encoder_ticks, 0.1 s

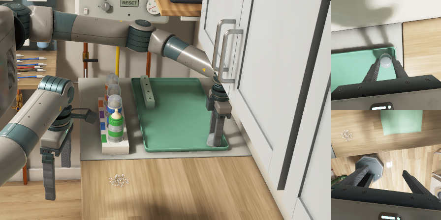R joints 92 63 -80 144 101 -96 82, 375 -282 183, 0 0 -100, 0 -100 0, 128. L joints 82 24 -89 53 -94 83 -133, 783 245 31, 0 0 -100, 29 -96 0, 45. Torso joints 771. Base. Camera 715 -1343 1052, -6 86 -51, 99 12 8
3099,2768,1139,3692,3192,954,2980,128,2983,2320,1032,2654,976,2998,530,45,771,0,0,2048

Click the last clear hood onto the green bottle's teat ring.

3099,2768,1140,3693,3192,954,2981,128,3005,2363,1034,2768,980,3024,600,39,771,0,0,2048
